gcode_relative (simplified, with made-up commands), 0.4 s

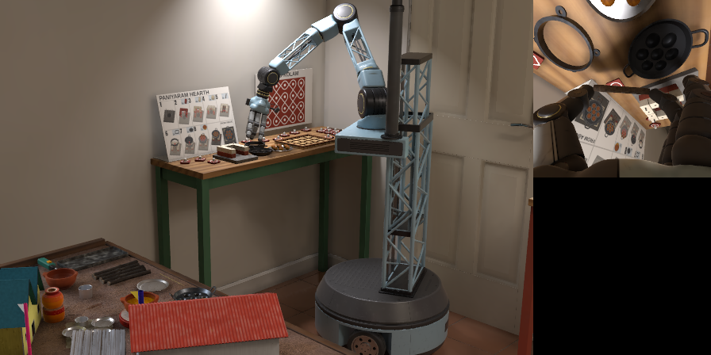R 653 10 93, 27 16 -95, -53 85 -1, 96, tips 0 -61 176, 30 106 171, 0 58 178, -30 113 167. Base. Camera -699 3164 770, 36 -90 -25, -93 -37 0

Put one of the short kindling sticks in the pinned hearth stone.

G91 G1 X-15.5 Y104.5 Z11.7 A0.0 B0.0 C19.0 S80.7
